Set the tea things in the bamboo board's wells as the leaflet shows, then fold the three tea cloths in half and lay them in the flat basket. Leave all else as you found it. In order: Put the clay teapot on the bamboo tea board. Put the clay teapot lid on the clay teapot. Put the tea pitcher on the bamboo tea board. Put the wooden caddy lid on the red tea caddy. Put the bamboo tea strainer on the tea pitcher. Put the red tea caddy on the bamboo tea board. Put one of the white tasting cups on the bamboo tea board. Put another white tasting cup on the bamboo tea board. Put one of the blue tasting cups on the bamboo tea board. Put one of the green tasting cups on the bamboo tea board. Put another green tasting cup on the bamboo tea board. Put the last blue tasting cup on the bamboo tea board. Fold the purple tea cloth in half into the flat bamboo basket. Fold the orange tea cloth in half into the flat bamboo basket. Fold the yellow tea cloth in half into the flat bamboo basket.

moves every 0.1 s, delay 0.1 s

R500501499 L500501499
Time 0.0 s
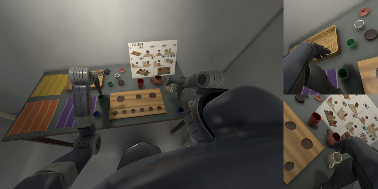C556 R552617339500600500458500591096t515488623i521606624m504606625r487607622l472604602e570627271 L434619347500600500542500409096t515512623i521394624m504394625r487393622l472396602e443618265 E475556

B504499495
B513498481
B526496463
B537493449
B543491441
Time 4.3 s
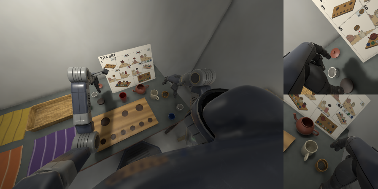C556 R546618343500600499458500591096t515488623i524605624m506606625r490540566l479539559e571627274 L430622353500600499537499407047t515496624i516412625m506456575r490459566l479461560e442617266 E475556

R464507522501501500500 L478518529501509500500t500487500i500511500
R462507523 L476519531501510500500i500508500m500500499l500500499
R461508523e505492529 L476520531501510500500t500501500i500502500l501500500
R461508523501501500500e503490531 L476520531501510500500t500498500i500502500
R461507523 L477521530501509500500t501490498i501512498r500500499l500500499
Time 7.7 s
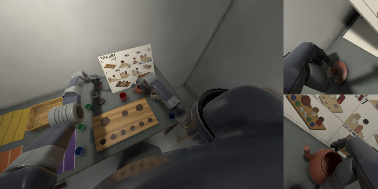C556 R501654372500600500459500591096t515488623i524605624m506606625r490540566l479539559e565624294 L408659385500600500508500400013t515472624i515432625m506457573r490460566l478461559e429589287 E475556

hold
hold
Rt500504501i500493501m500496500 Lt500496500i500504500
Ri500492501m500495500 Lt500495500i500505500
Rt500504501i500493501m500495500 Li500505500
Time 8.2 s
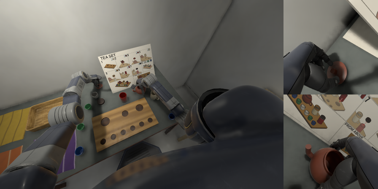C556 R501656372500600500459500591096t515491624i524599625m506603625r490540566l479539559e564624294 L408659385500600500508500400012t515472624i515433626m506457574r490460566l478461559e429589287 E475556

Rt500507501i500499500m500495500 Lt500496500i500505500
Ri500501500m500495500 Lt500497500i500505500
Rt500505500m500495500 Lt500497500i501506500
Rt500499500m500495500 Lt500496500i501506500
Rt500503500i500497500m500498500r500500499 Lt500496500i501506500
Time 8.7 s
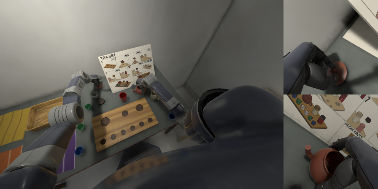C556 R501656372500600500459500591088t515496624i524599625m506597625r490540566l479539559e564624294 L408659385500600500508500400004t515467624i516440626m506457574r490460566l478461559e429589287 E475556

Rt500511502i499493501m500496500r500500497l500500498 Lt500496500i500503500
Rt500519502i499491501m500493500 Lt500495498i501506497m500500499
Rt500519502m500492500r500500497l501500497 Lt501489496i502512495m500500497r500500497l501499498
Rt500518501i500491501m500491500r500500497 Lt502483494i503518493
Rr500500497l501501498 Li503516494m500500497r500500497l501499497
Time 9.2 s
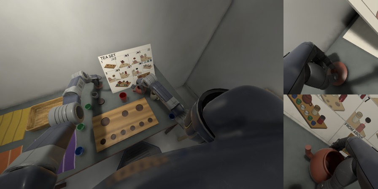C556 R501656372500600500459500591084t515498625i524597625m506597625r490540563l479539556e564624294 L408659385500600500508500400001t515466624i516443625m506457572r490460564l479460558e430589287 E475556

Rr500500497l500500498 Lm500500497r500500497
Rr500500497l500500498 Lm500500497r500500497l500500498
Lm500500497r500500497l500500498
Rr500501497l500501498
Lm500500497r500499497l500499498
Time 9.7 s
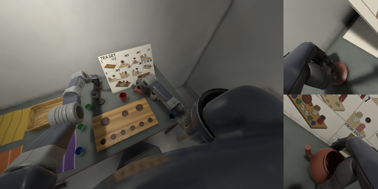C556 R501656372500600500459500591084t515498625i524597625m506597625r490540559l479540553e564624294 L408659385500600500508500400000t514465624i518443625m506457568r490460560l479460554e429589287 E475556

hold
R501500499t501517501r500501499l500501498 L500499499t504484494m500500497r500499498l500499498
R501495499 L500495498
R500488499 L500488498m500499498r499499498l500499498
R500479499r499501499e505494510 L500480497
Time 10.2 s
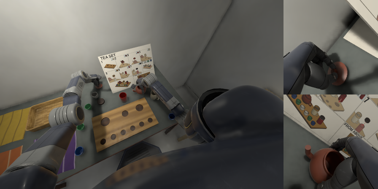C556 R501653372500600500459500591084t515498625i524597625m506597625r490541557l478541551e565624294 L408656385500600500508500400000t515465624i518443625m506456564r490459557l478458552e430592286 E475556

R500472498e506492513 L500472496
R501469498501499500500e505492514 L500469492
R500470496 L498469489t505484495m500499499r500499500
R499472492 L493474480
R497475485 L488479472
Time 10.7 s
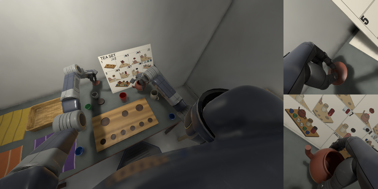C556 R501638370500600501458500591084t515498625i524597625m506597625r490542556l478542551e566620301 L406641380500600500508500400001t516465624i519443625m506455563r490458556l478458551e429600280 E475556

R494481475 L484486463
R493488466500499500500 L481490458
R492494462e496508485 L480493456
R491498461e495509483 L480494456
R489500461e493509483 L480494456
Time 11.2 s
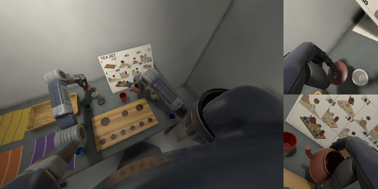C556 R497632353500600501457499590084t515498625i524597625m506597625r490542556l478542551e564623295 L397635358500600500509500400001t516465624i518443625m506455562r490458556l478458551e427612267 E475556

R487500461e491508484 L480494456
R484500462e490507488 L480494456t505484494
R480501464500499500500e490505494 L480494456
R477501467 L480494456
R474501469 L480494456
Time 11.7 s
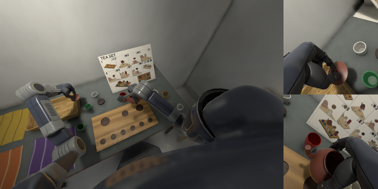C556 R487632334500600501457499590084t515498625i524597625m506597625r490542556l478542551e559627290 L386631335500600500509500400001t518465624i518443625m506455562r490458556l478458551e426619256 E475556

R471502472499499500500 L480494456
R469503475 L480494456
R467503478 L481494458500500500500
R466503480e475491524 L482494459
R466503480e472490522 L484495465
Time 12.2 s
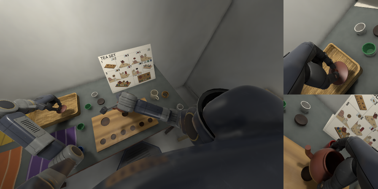C556 R470633320500600500456500590084t515498625i524597625m506597625r490542556l478542551e548624300 L375628311500600501509501400001t519465624i518443625m506455562r490458556l478458551e424621248 E475556

R466503480e469490517 L487496472
R466503480e467490513 L492497480t500484495
R466503480e467490509 L495498487
R467505480e469491505 L498499493
R469508482e473492502
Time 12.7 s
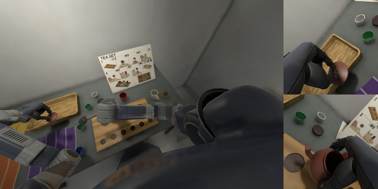C556 R451635310500600500456500590084t515498625i524597625m506597625r490542556l478542551e530618307 L371626302500600501508501400001t518465624i518443625m506455562r490458556l478458551e422622246 E475556

R475513486e480495499
R480516489
R487514492
R493510495
R497506497
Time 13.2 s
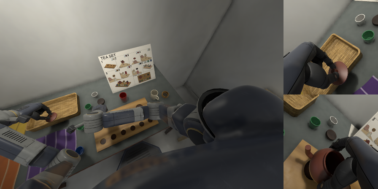C556 R441642305500600500456500590084t515498625i524597625m506597625r490542556l478542551e523617305 L371626302500600500508500400001t518465624i518443625m506455562r490458556l478458551e422621246 E475556

hold
R501500500
hold
hold
hold
R500503496
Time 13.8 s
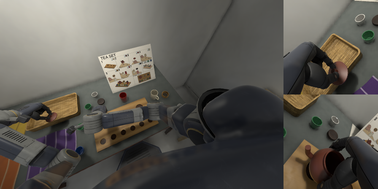C556 R440642305500600500456500590084t515498625i524597625m506597625r490542556l478542551e522617305 L371626302500600500508500400001t518465624i518443625m506455562r490458556l478458551e422621246 E475556

R499506492
R498509489
R498511488
R498511488
R499511489
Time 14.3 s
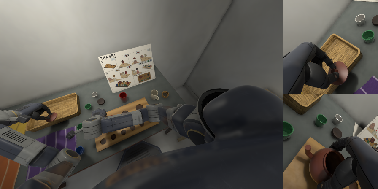C556 R439647300500600500456500590084t515498625i524597625m506597625r490542556l478542551e521618303 L371626302500600500508500400001t518465624i518443625m506455562r490458556l478458551e422621246 E475556

R499509492
R500507496
R501506498
R501507499
R501507499
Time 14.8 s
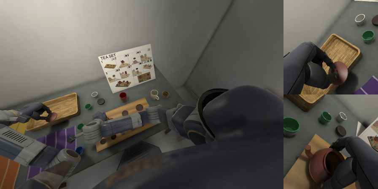C556 R438651298500600500456500590084t515498625i524597625m506597625r490542556l478542551e522619301 L371626302500600500508500400001t518465624i518443625m506455562r490458556l478458551e422621246 E475556

R501508498
hold
hold
R502503499
R502497499t503518501i499492501r500501500
R502492501
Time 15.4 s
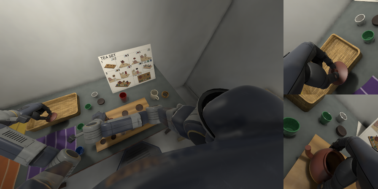C556 R438651298500600500456500590084t515498625i524596625m506597625r490542556l478542551e521619301 L371626302500600500508500400001t518465624i518443625m506455562r490458556l478458551e422622246 E475556

R502487505 L501500499
R503491511501501501500e502496507
R504498514t499517501
R504503514500501500500
R504503510
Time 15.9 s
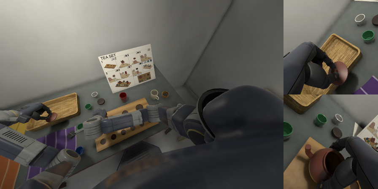C556 R439648303499600501457499590084t516498625i524596625m506597625r490543556l478542551e523618303 L371626302500600500508500400001t518465624i518443625m506455562r490458556l478458551e422622246 E475556

R502501505
R501500501
hold
hold
R501504500
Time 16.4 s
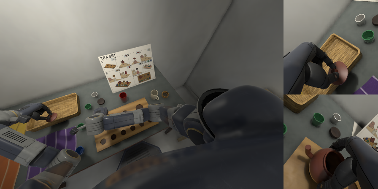C556 R440648305500600500457500590084t516498625i524596625m506597625r490543556l478542551e524618304 L371626302500600500508500400001t518465624i518443625m506455562r490458556l478458551e422622246 E475556

R501508500
R501509500
R500507499
R500507499
R501507499
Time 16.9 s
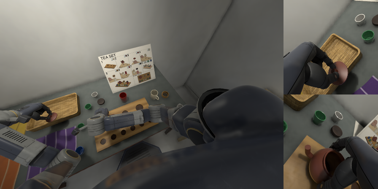C556 R440652305500600500457500590084t516498625i524596625m506596625r490543556l478542551e525619303 L371626302500600500508500400001t518465624i518443625m506455562r490458556l478458551e422622246 E475556

hold
Rt499517501
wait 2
R501502500t499509501i500496501m500496500
R501502500500500500500t501500500i500500501m500499500
Rt500499500i500502500m500502500
Rt500498500i500503500m500503500
Rt500497500i500504499m500504500
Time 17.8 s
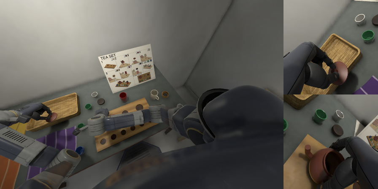C556 R440653305500600500457500590089t516495624i524599626m506598625r490543556l478542551e525619302 L371626302500600500508500400001t518465624i518443625m506455562r490458556l478458551e422622246 E475556

Rt500493499i500507499m500508500r500499502l500499501
Ri500506499r500498504l501497503
Rt499496499r500499503l501498505
Rr500499506
Rl500500502
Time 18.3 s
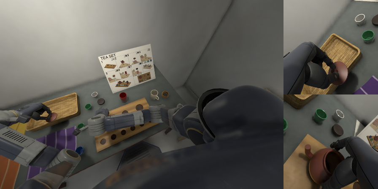C556 R440653305500600500457500590096t515488623i524605625m506606625r490541561l479539555e525619302 L371626302500600500508500400001t518465624i518443625m506455562r490458556l478458551e422622246 E475556

Rr500499505l500501503
Rr500500502
Rr500500502l500500503
hold
hold
R501495499l501500501
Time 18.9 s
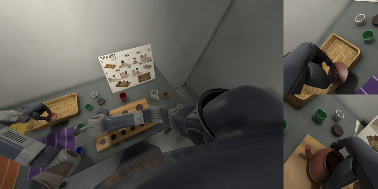C556 R440653305500600500457500590096t515488623i524605625m506606625r490540566l478539559e525619302 L371626302500600500508500400001t518465624i518443625m506455562r490458556l478458551e422622246 E475556

R501488499
R501479499
R501473499
R501468499e488490510
R502468500t500504501i500495501m500496500e488489511
